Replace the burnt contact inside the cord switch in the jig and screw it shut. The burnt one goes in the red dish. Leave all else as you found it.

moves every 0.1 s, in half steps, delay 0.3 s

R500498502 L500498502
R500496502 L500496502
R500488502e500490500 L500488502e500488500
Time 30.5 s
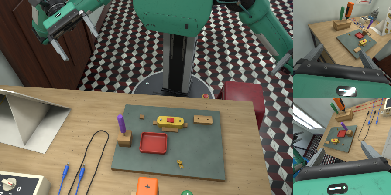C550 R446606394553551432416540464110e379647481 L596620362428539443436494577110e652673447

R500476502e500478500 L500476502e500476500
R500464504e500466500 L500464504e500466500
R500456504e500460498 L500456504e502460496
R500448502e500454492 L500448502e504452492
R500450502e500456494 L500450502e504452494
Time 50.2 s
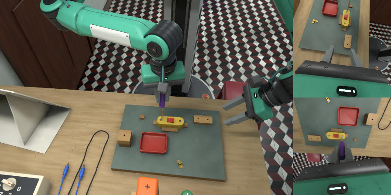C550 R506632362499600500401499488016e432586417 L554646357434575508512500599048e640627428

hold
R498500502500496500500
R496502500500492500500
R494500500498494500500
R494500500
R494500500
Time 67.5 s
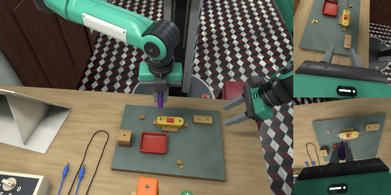C550 R505631361500600500599500486016e429569414 L554646357434575508512500599048e640627428

R502498504500618500500
R500498504500618500500
R500498502498618500500
R500498502498618502500
R500498504500618500500
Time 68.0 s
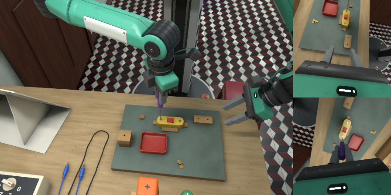C550 R505631362500600500531500405016e429573415 L554646357434575508512500599048e640627428

R500500504500618500500
R500500502500618500500e508526504
R500500502500618500500
R500500502500610502500
R500498504500568502500
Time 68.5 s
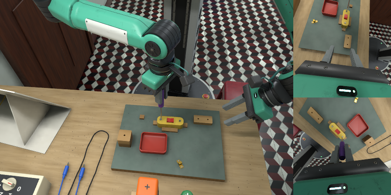C550 R505631362500600500428500431016e429577416 L554646357434575508512500599048e640627428

R500498504500524500500
R498498502
hold
hold
R498500502498494500500
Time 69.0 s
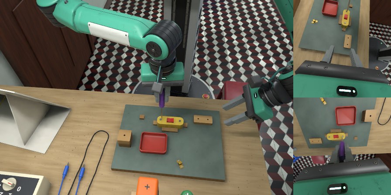C550 R506632362500600500400500499016e431582416 L554646357434575508512500599048e640627428

R496502502498490500500
R494500502
R494500500500498500500
R494500500
R496500500500496500500
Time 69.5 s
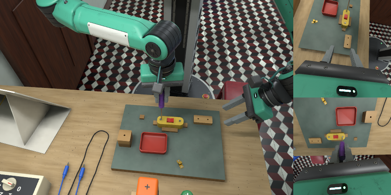C550 R505632362500600500400500495016e430582417 L554646357434575508512500599048e640627428

R498500502500480500500
R502500504498458502500
R500500504498426502500
R498500504500398500500
R498500502500386500500
